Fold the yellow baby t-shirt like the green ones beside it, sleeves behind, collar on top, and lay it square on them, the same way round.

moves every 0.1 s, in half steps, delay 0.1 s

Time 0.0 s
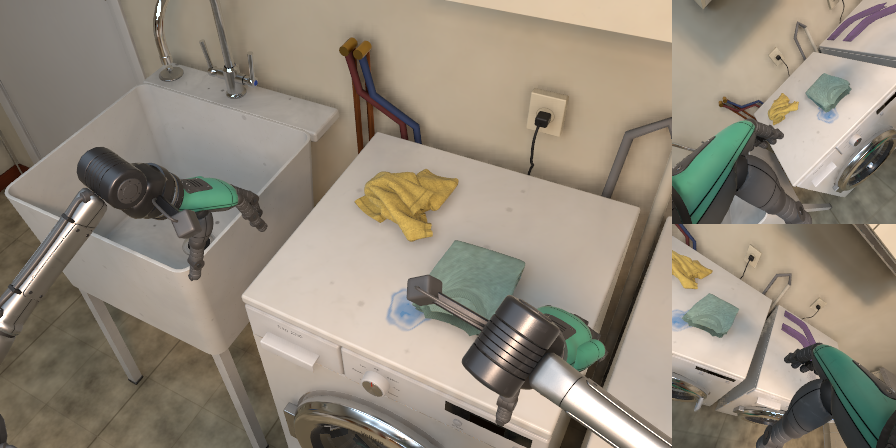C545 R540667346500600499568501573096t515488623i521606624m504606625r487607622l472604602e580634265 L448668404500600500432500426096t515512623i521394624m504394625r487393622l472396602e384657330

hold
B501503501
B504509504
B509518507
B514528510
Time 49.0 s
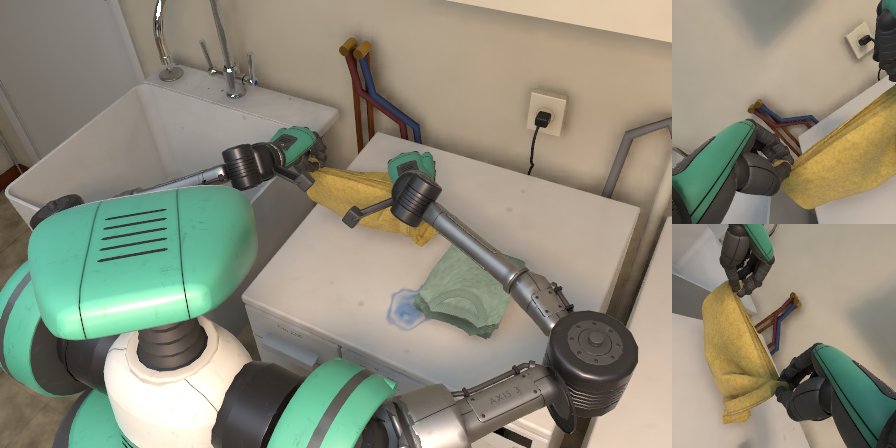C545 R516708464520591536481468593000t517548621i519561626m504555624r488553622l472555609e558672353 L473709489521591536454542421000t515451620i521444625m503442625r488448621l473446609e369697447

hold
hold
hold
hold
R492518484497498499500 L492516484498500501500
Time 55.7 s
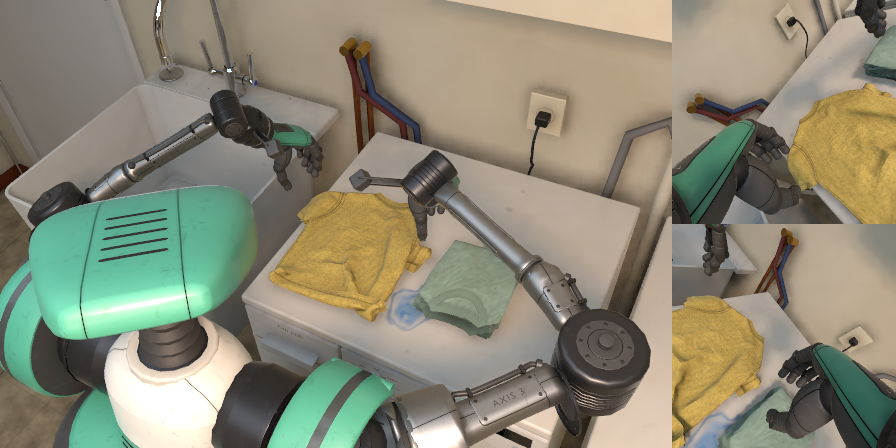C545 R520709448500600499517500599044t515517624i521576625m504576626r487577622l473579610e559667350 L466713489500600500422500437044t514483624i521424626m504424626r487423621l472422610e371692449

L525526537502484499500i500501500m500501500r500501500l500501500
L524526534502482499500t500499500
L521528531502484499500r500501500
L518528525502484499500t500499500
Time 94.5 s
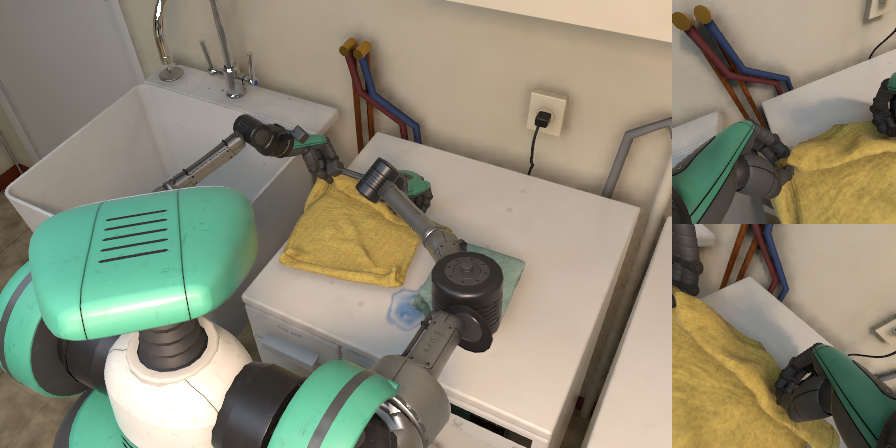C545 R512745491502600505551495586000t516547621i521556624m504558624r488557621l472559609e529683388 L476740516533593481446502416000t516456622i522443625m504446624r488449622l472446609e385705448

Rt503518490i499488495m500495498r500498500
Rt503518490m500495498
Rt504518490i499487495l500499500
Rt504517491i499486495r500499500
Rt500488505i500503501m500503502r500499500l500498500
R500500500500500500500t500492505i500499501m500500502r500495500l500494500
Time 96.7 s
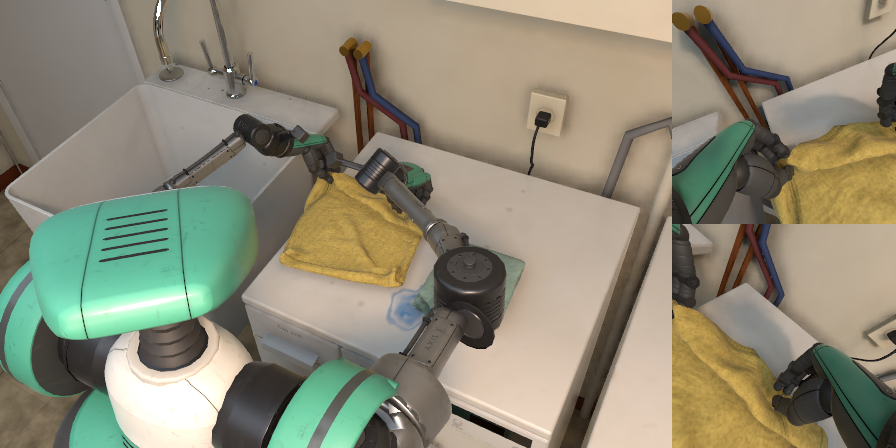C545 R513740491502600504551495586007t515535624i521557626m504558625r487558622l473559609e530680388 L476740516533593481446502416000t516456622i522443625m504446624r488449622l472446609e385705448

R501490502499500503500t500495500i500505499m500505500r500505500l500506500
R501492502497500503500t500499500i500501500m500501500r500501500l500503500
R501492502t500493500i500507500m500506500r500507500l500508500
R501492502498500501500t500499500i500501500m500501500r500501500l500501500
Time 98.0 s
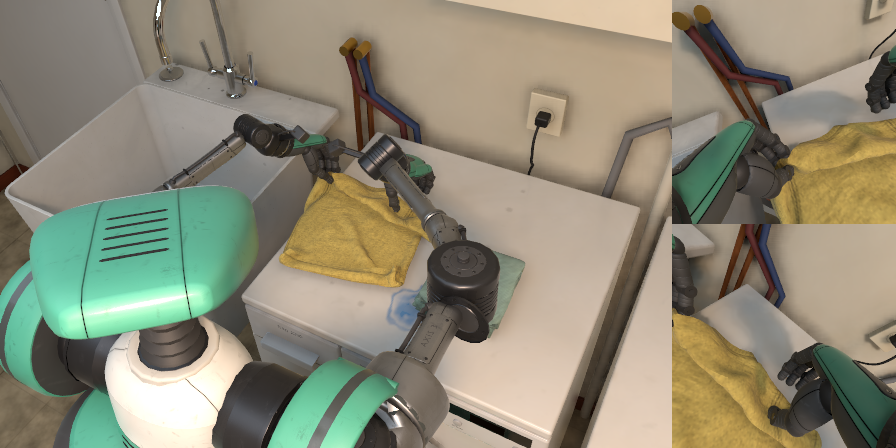C545 R513737492500600500550501587035t515522624i521572625m504572625r487572622l473575609e528679390 L477740516533593481446502416000t516456622i522443625m504446624r488449622l472446609e385705448

R495512493498506501500t500504500i500498500m500499500
R495512493498506501500t500501500m500499500r500498500l500498500
R495512493498506501500t500503500i500498500m500499500
R496510495498506501500t500499500i500499500l500499500
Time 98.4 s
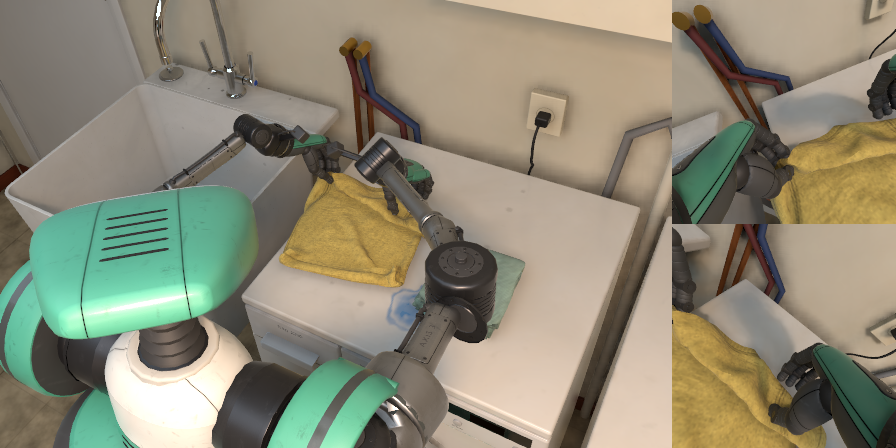C545 R512739491499600498554502584031t515524624i521570625m504571625r487571622l472573609e527680390 L477740516533593481446502416000t516456622i522443625m504446624r488449622l472446609e385705448

R499506496498504501500
R499502498t500499500i500501500
hold
hold
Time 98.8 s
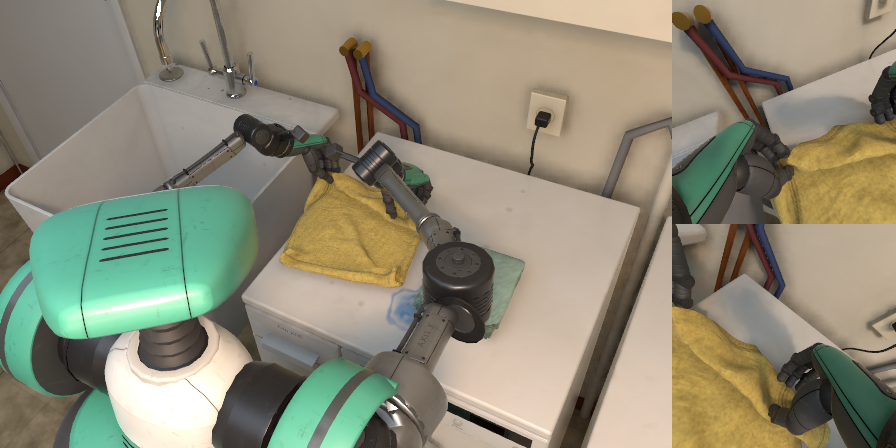C545 R511741490499600497556503583031t515524624i521570625m504570625r487570622l472572609e526680390 L477740516533593481446502416000t516456622i522443625m504446624r488449622l472446609e385705448

hold
R500504500
R500508500
R502512499
R499512498
R499512498
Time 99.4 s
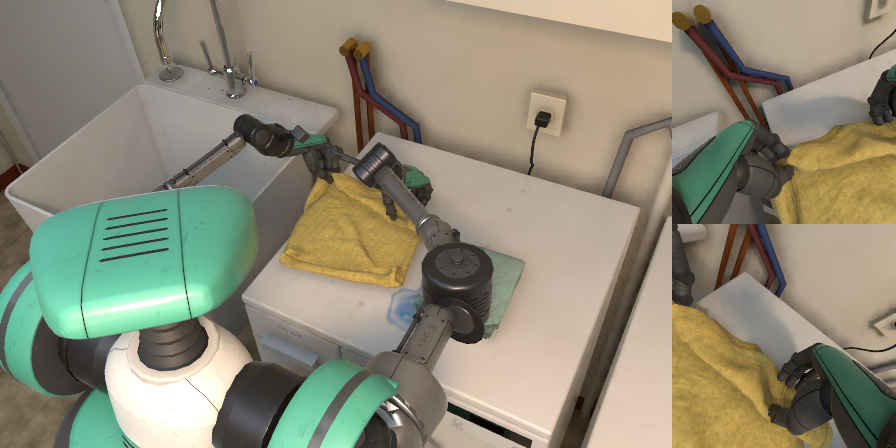C545 R512743490499600497556503583031t515524624i521570625m504570625r487570622l472572609e526681390 L477740516533593481446502416000t516456622i522443625m504446624r488449622l472446609e385705448

R500510500
R500510500
R500512500
R500498500
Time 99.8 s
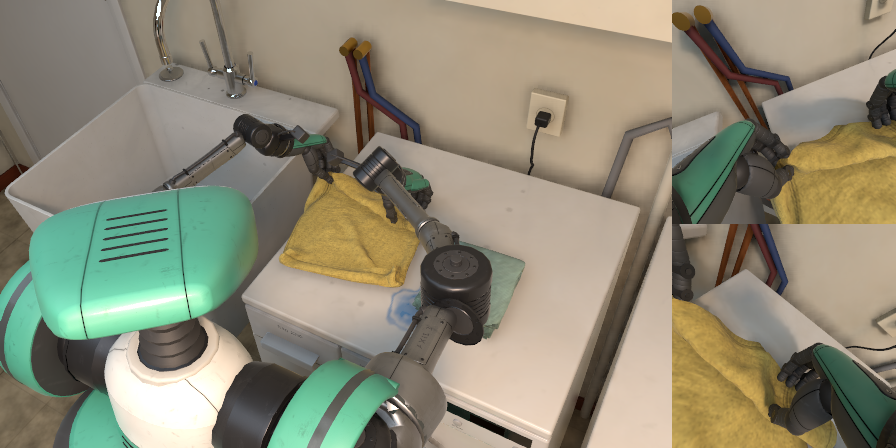C545 R511744490498600497556503583031t515524624i521570625m504570625r487570622l472572609e526682390 L476740516533593481446502416000t516456622i522443625m504446624r488449622l472446609e385705448

hold
hold
hold
hold
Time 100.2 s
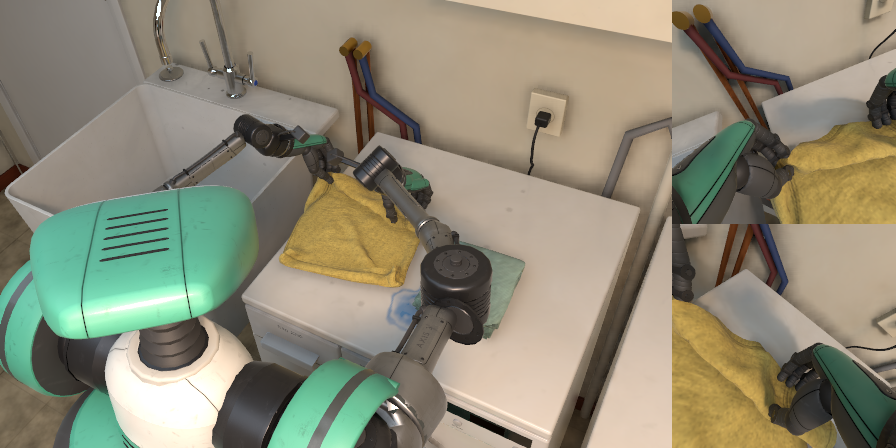C545 R511744490498600497556503583031t515524624i521570625m504570625r487570622l472572609e526681390 L477740516533593481446502416000t516456622i522443625m504446624r488449622l472446609e385705448

hold
hold
R500502500
R499504498
hold
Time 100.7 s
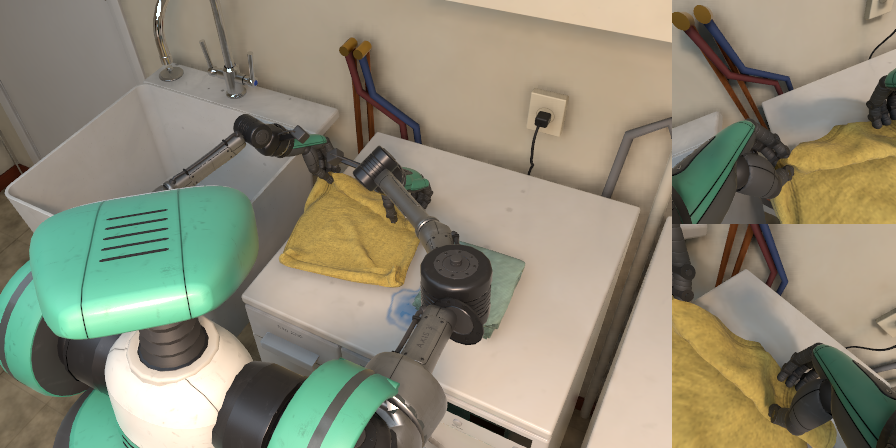C545 R511744490498600497556503583031t515524624i521570625m504570625r487570622l472572609e526681390 L477740516533593481446502416000t516456622i522443625m504446624r488449622l472446609e385705448

R502506499
Rt501500501
hold
R500506500
hold
Rt500499500
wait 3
R500506500496500501500
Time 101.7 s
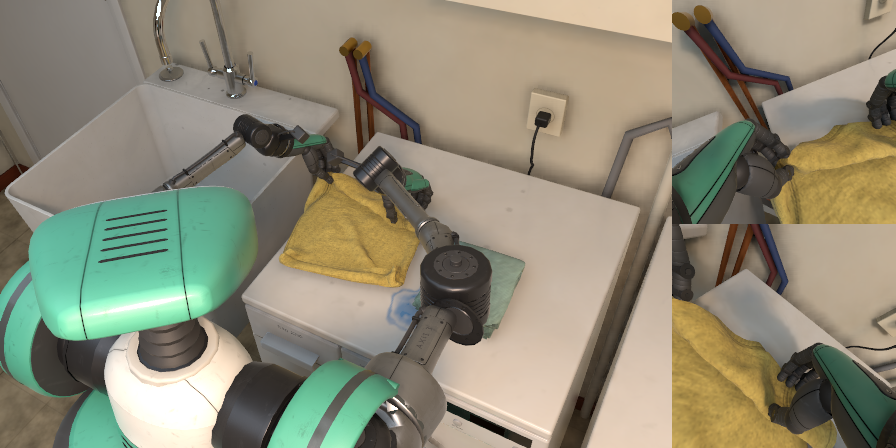C545 R511744490498600497556503583031t515524625i521570625m504570625r487570622l472572609e526682390 L476740516533593481446502416000t516456622i522443625m504446624r488449622l472446609e385705448

R500506500494500502500
R501506502495500504500t500499500
R502506499495500504500
hold
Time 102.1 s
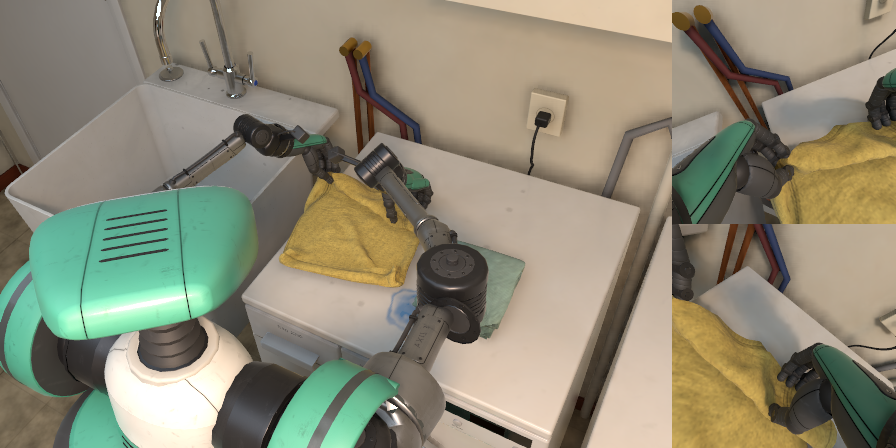C545 R511744490496600494556508583031t515524625i521570625m504570625r487570622l472572609e524682391 L476740516533593481446502416000t516456622i522443625m504446624r488449622l472446609e385705448

R500506500
Ri500499500
Rt500499500
hold
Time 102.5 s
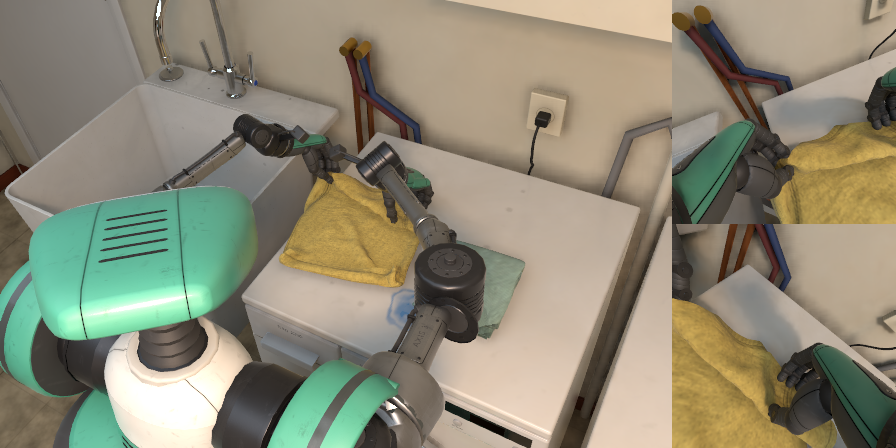C545 R511744490496600493556508583031t515524624i521569625m504569625r487570622l472572609e524682391 L476740516533593481446502416000t516456622i522443625m504446624r488449622l472446609e385705448

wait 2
Rt500502500i500499500r500496500l500496500
Rt501510498i500495499m500498499r500494500l500494500
R499508498t501518496i500492498m500496499
Rt502519495i500491498m500495499r500497500l500497500
Rt502518494i500491498m500494499r500498500l500498500
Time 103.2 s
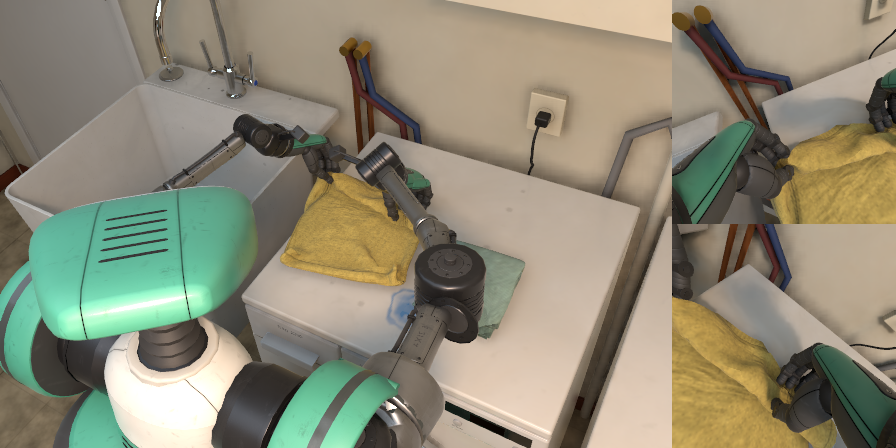C545 R511745490496600493556508583011t516538621i521562624m504566624r487565622l472567609e524682391 L476740516533593481446502416000t516456622i522443625m504446624r488449622l472446609e385705448

Rt501510497r500497500l500497500
Rt501508498i500494499m500496500r500496500l500497500
Rt500504499l500497500
R500506500t500506498i499493499m500496500r500497500l500497500
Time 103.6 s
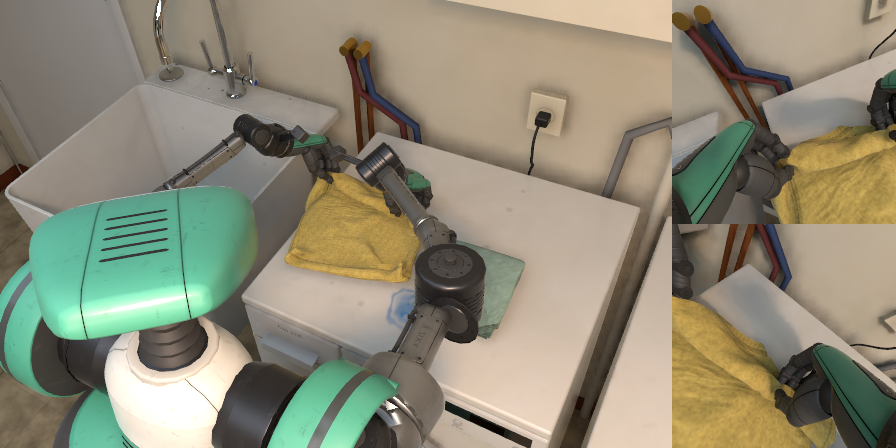C545 R511745490496600493556508583003t516543620i521560624m504561624r487561622l472563609e524682391 L476740516533593481446502416000t516456622i522443625m504446624r488449622l472446609e385705448

Rt500504499i499494499r500497500l500497500
Rt501507498i499493498m500496499r500497500l500497500
Rt501507498r500497500
Rt501513495i500490497m500496499l500498500
Rm500496499
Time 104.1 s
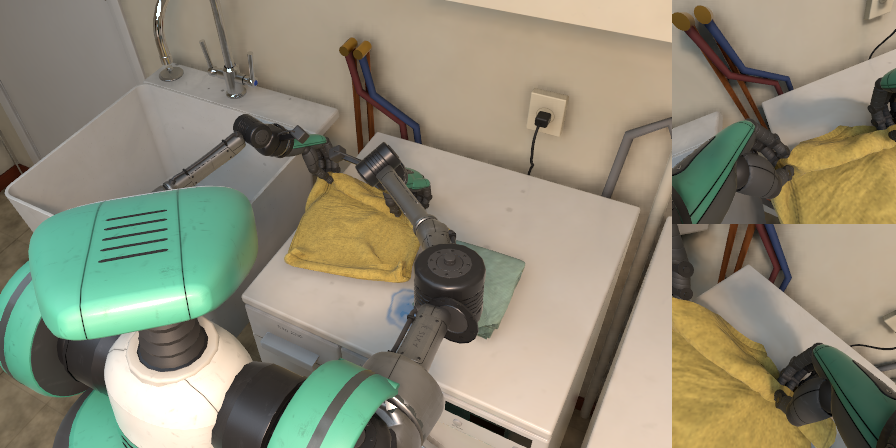C545 R511745490496600493556508583001t516543621i521559625m504559624r487557622l472559609e524682391 L476740516533593481446502416000t516456622i522443625m504446624r488449622l472446609e385705448

Rt502519491i500486495m500493498r500499500
Rt503521490i499485494r500498500l501499500
Rt503522489i499484494m500492497l501498500
Ri499483494r500498500
Rt503523489m501492497l500498500
Ri499482493r500498500
R499506498t503524488m501492497l500498500
Ri499481493r500498500
Rm500491496
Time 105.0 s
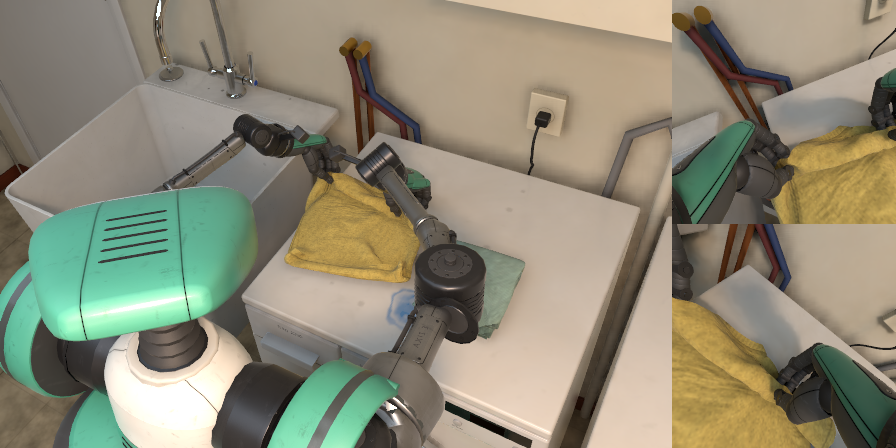C545 R511744490496600493556508583000t517544621i521559625m504557625r487554622l473555609e524682391 L476740516533593481446502416000t516456622i522443625m504446624r488449622l472446609e385705448

R500508500t502524488i498481492l500499500
Rt502525488r500498499
Ri497481492m501491496
Rl500499500
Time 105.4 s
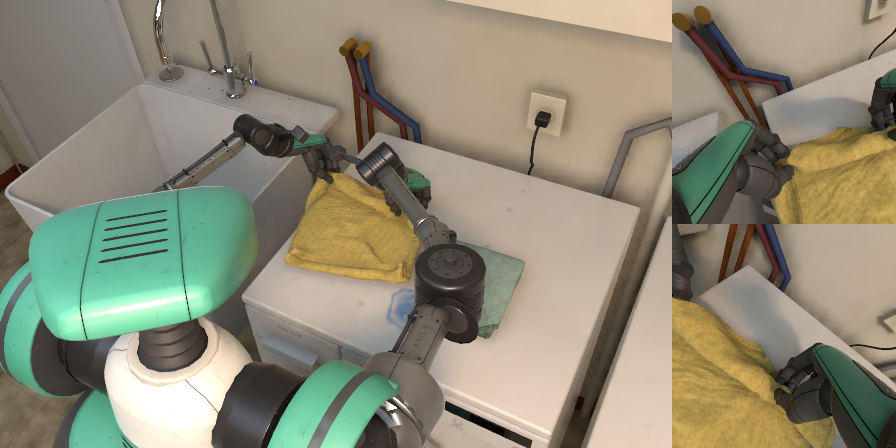C545 R511744490496600493556508583000t517544622i522559626m504557625r487552622l473554609e524682391 L476740516533593481446502416000t516456622i522443625m504446624r488449622l472446609e385705448

Rt502525487m501490496
hold
R500506500i495480492r500499500
R502496499500500500500 L500492500
R504486500503500501500m500490495l500499500 L498484501
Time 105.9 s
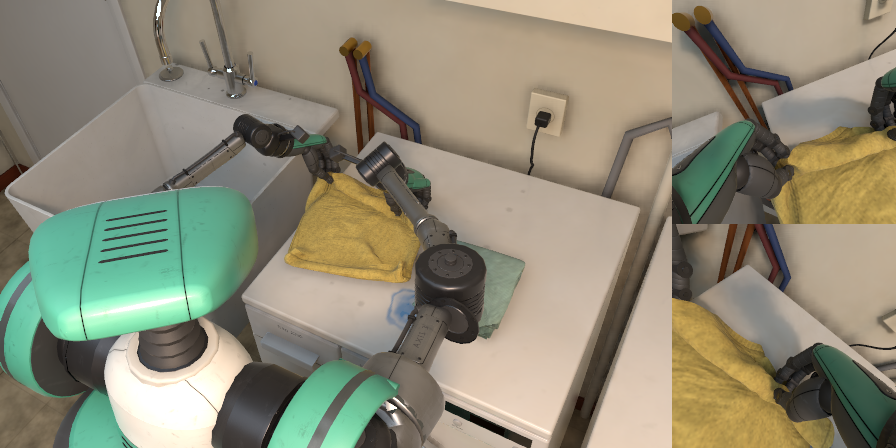C545 R511744490496600493556508583000t517544622i524558626m504557626r487552621l472553609e524682391 L476740516533593481446502416000t516456622i522443625m504446624r488449622l472446609e385705448

R506474500505500502500r500499500 L498476501
R506466498507498502500t503525487i497479491m500490496 L499474498
R505464496507498502500 L499470496
R504462494505498502500r500499500 L497468497
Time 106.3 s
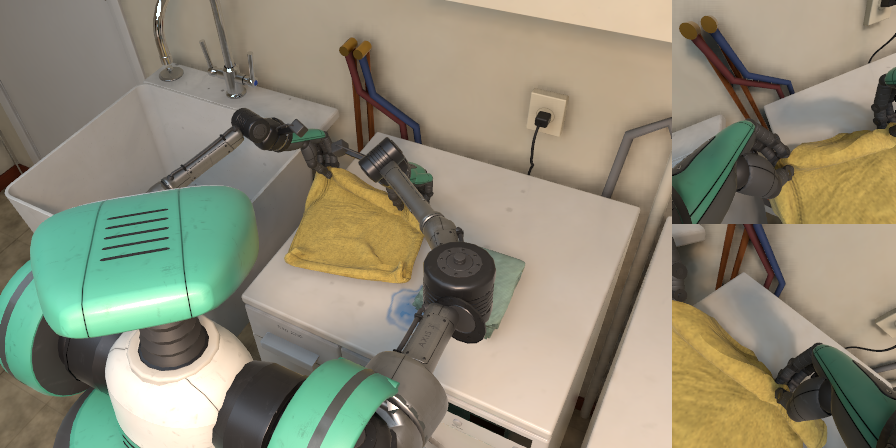C545 R512740490495600496555506583000t516546622i522558626m503555625r487551622l472552609e527680390 L476736516533593481446502416000t516456622i522443625m504446624r488449622l472446609e385703449

R503458492505498502500i498478491l500499500 L496466495503502501500
R504458488508496503500 L496462491504502500500
R502454482510496503500t504525486r500499500 L495458483506500498500
R500448478510494503500m502490495 L495454476506500498500
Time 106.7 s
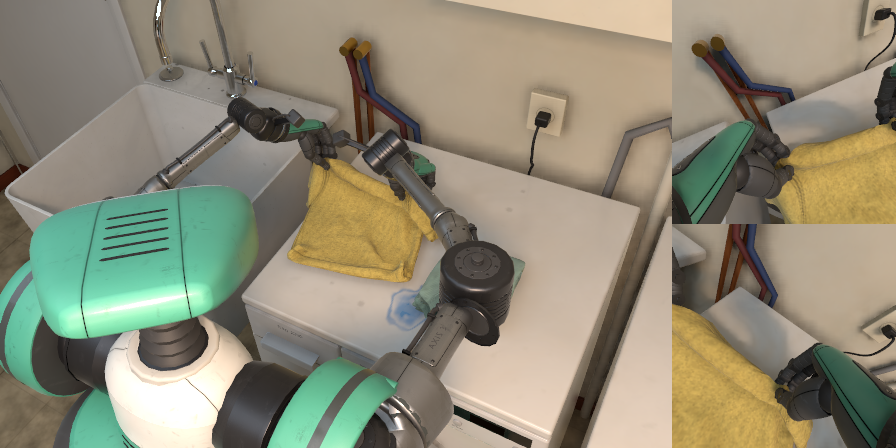C545 R513731489493600501554503584000t516546622i522558626m503554625r487550622l472551609e533676386 L476728515532593482445503416000t516456622i522443625m504446624r488449622l472446609e383701449

R496446474510494503500 L493450471504500499500
R495446472508496503500 L492446469504502500500
R496444467508496503500t503526486 L491446467506502500500
R495444465508496503500 L492444462
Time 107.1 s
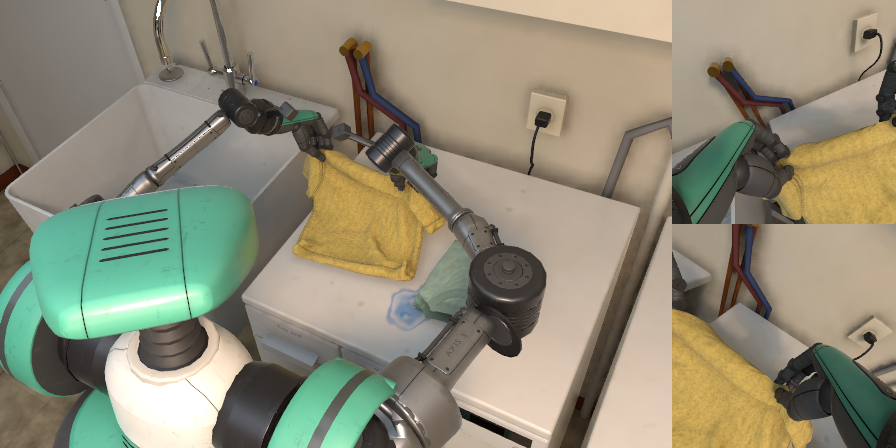C545 R513718483491599509550497586000t516546622i522558627m505555626r487549622l472551609e542671378 L474716509533593487445508417000t516456622i522443625m504446624r488449622l472446609e377699449

R492444464509494501500 L491444461504500499500
R492444464509494501500 L491444461506500498500
R492446464508496503500 L489446461506502498500e477480501
R492450464508496503500 L489448461504502499500
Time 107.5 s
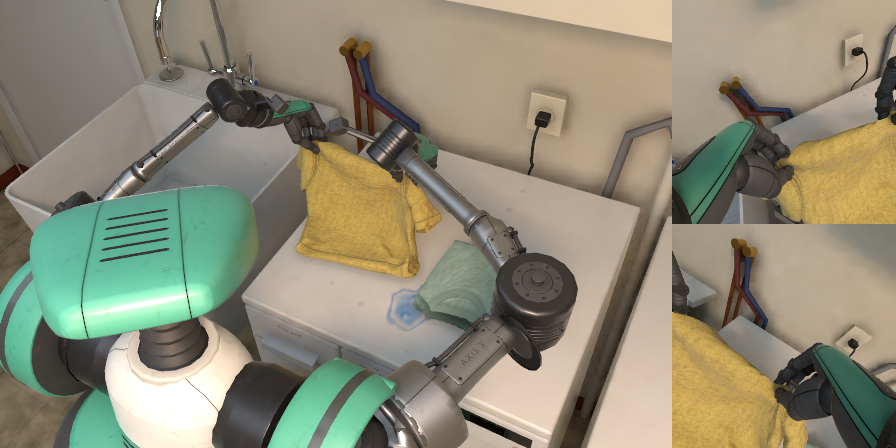C545 R512706476489598516547491588000t516546622i522558627m505555626r487549622l472551609e548668371 L473705501534593491445512417000t516456622i522443625m504446624r488449622l472446609e372696449

R491452465507496502500 L488450464504502500500
R491452467504498500500 L488452464
R489452468503498501500 L488452464504502499500
R489452466504498499500 L487454462504502499500
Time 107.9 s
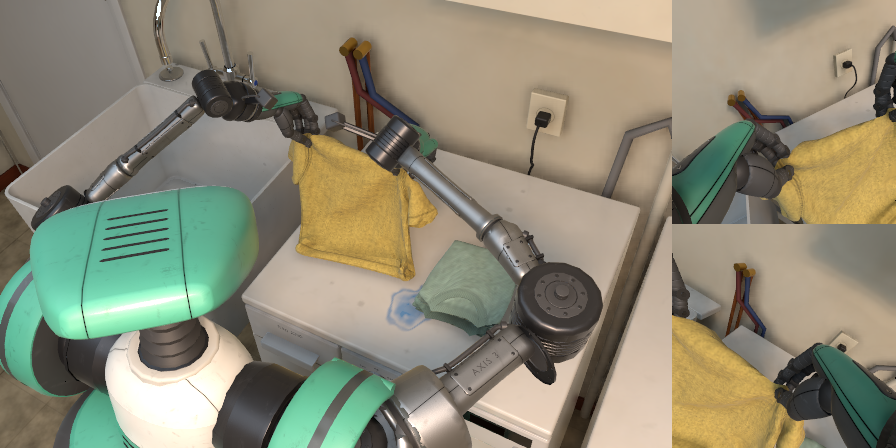C545 R510696469488597520546487588000t516546622i522558627m505555626r487549622l472551609e552664365 L470694493535594493445515418000t516456622i522443625m504446624r488449622l472446609e369692449

R487454462504498499500 L485456461504502500500
R485454461504498499500 L487454460
R485454461 L487454460504500499500
R485456461503498501500 L484454459504502499500
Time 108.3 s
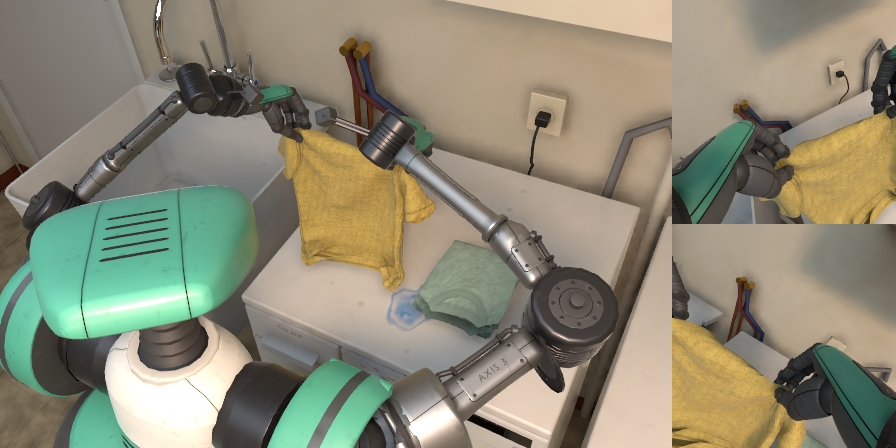C545 R508687462488597523545484588000t516546622i522558627m505555626r487549622l472551609e553662362 L468685486535594496444517419000t516456622i522443625m504446624r488449622l472446609e367690449

R484454459504498500500 L481456458504502499500
R481456458504498499500 L483456457504502500500
R481456458 L483458455504502500500
R481458458502498499500 L483458455
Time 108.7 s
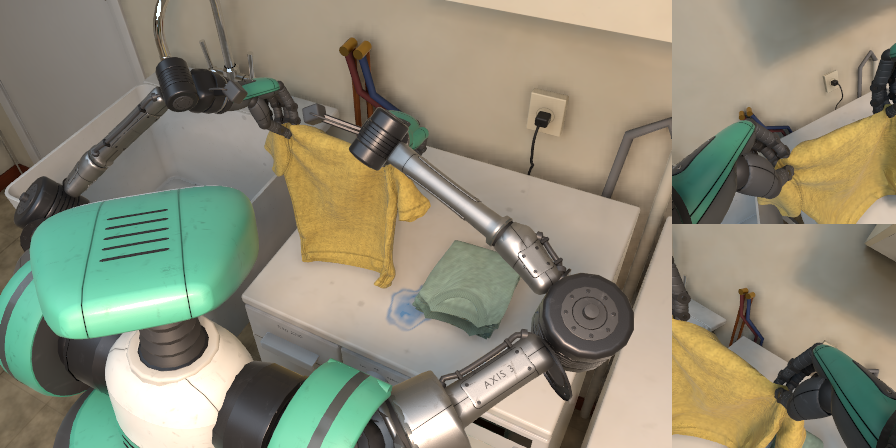C545 R504677454488596526544481588000t516546622i522558627m505555626r487549622l472551609e555658357 L464676477536593499444520420000t517456622i522443625m504446624r488449622l472446609e365687449

R481458456504498500500 L481458456504500499500
R480460454504498500500 L480458454504502499500
R479460452504498499500 L479458452504502500500
R478460455 L480462454
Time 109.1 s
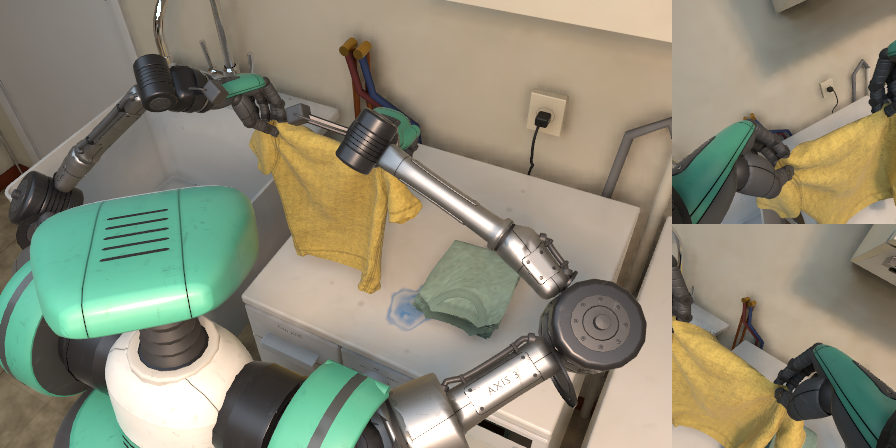C545 R500668443488595529542478588000t516546622i522558627m505555626r487549622l472551609e556654352 L460666466537593501443524421000t517456622i522443625m504446624r488449622l472446609e364682449

R485476472 L486474471502500499500
R496490489500500500500
L500500500
R501500502
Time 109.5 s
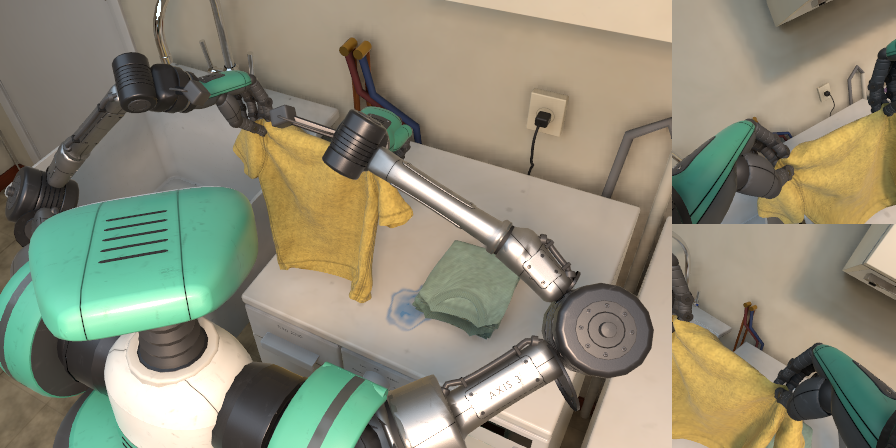C545 R498663438489595530542477588000t516546622i522558627m505555626r487549622l472551609e556652351 L458661461537593503443525422000t517456622i522443625m504446624r488449622l472446609e364681449

hold
hold
L499498498
hold
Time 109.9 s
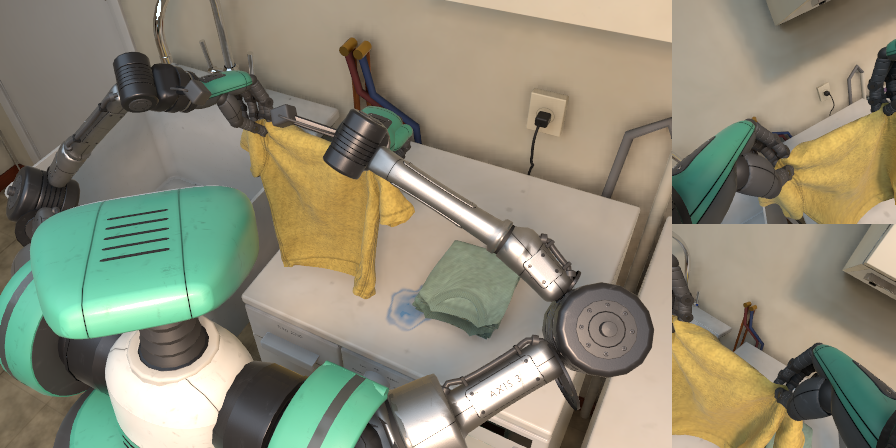C545 R498663438489595530542477588000t516546622i522558627m505555626r487549622l472551609e556652351 L458661461537593503443525422000t517456622i522443625m504446624r488449622l472446609e364681449

L502498499
hold
hold
hold
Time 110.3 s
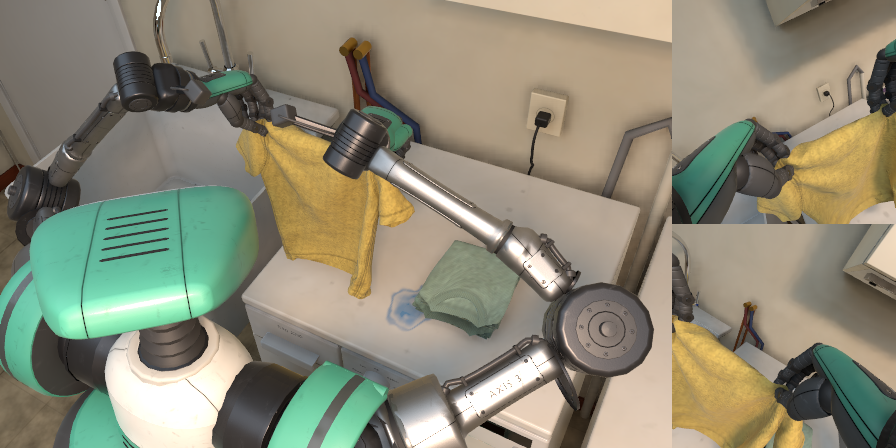C545 R498663438489595530542478588000t516546622i522558627m505555626r487549622l472551609e556652351 L458661461537593503443525422000t517456622i522443625m504446624r488449622l472446609e364680449

hold
hold
hold
hold
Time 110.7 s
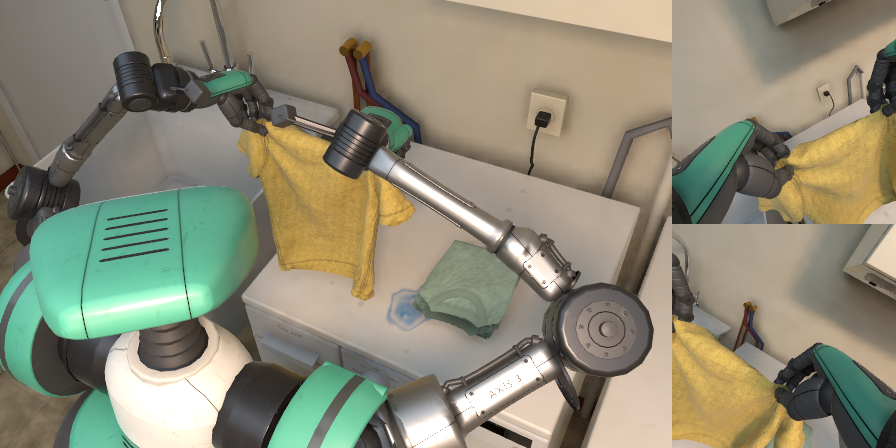C545 R498663438489595530542478588000t516546622i522558627m505555626r487549622l472551609e556652351 L458661461537593503443525422000t517456622i522443625m504446624r488449622l472446609e364680449

hold
hold
hold
hold
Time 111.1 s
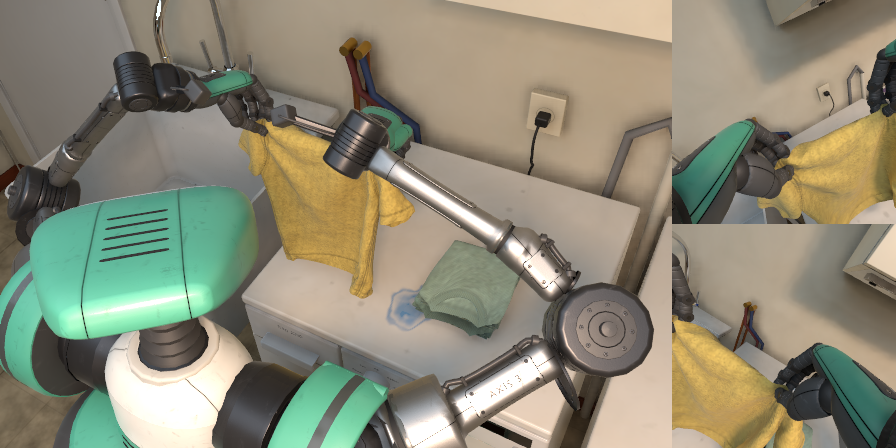C545 R498663438489595530542478588000t516546622i522558627m505555626r487549622l472551609e556652351 L458661461537593503443525422000t517456622i522443625m504446624r488449622l472446609e364680449

hold
hold
hold
hold
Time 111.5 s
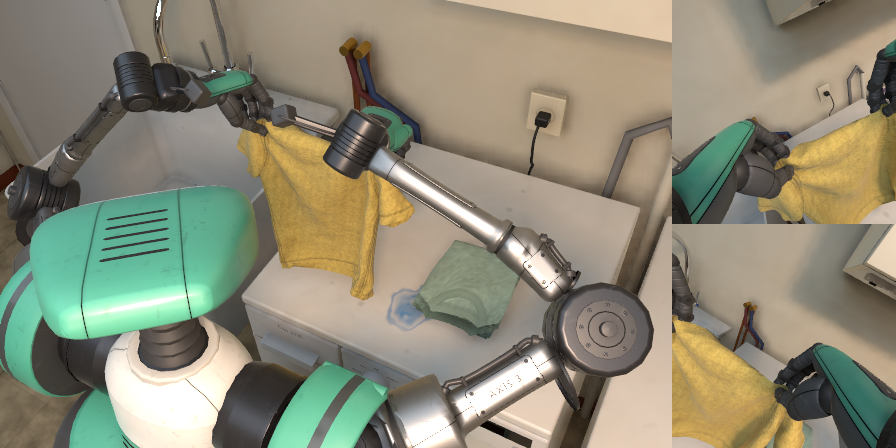C545 R498663438489595530542478588000t516546622i522558627m505555626r487549622l472551609e556652351 L458661461537593503443525422000t517456622i522443625m504446624r488449622l472446609e364680449

hold
hold
hold
hold
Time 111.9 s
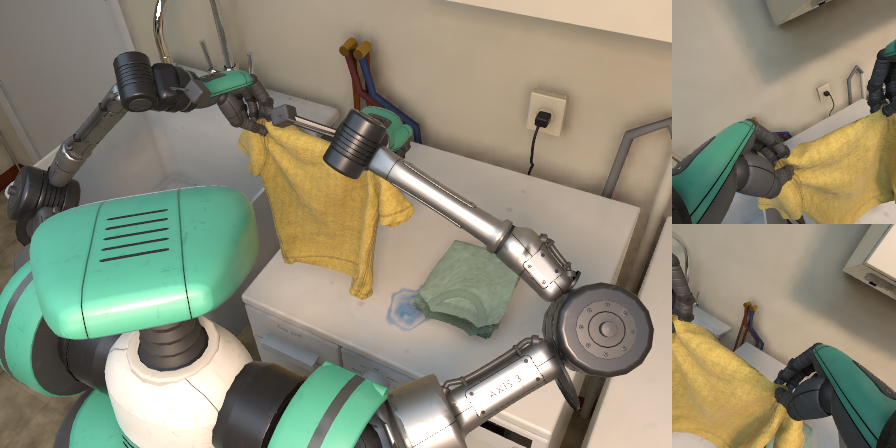C545 R498663438489595530542478588000t516546622i522558627m505555626r487549622l472551609e556652351 L458661461537593503443525422000t517456622i522443625m504446624r488449622l472446609e364680449

hold
hold
hold
hold
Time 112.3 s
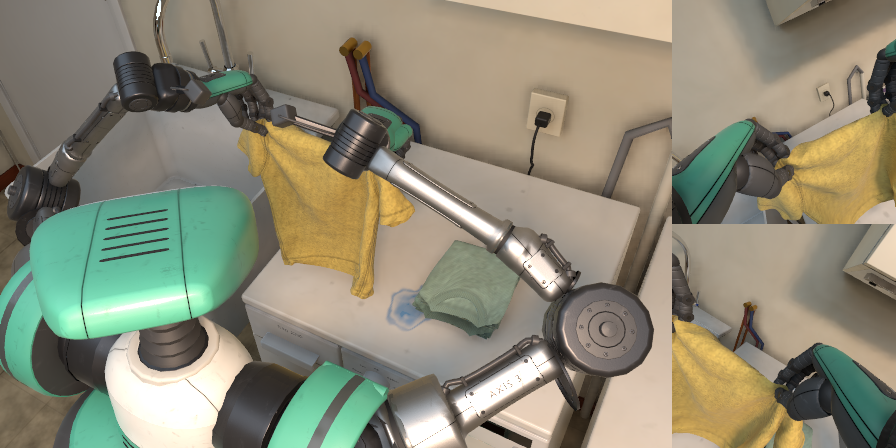C545 R498663438489595530542478588000t516546622i522558627m505555626r487549622l472551609e556652351 L458661461537593503443525422000t517456622i522443625m504446624r488449622l472446609e364680449

hold
hold
hold
hold
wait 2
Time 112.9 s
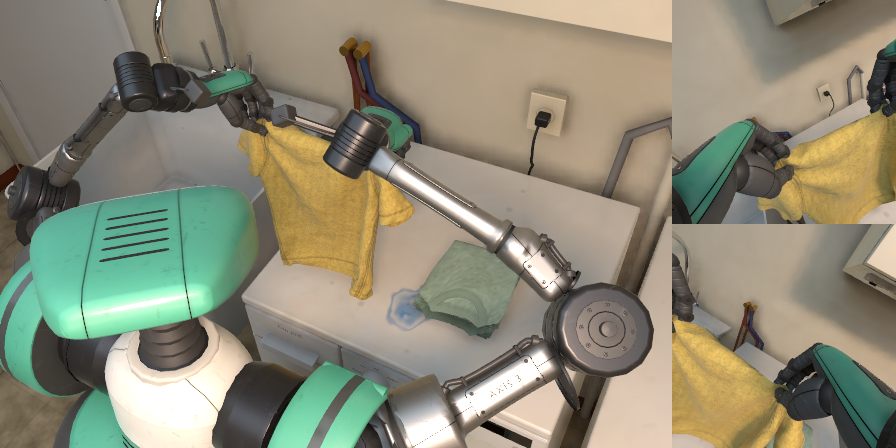C545 R498663438489595530542478588000t516546622i522558627m505555626r487549622l472551609e556652351 L458661461537593503443525422000t517456622i522443625m504446624r488449622l472446609e364680449

hold
R484500481498498501500 L483500483499502503500e482492492
R471502464497498503500 L467502466495502504500
R466504457497498503500 L462502459495502504500
R468508461497498503500 L467506464493504505500
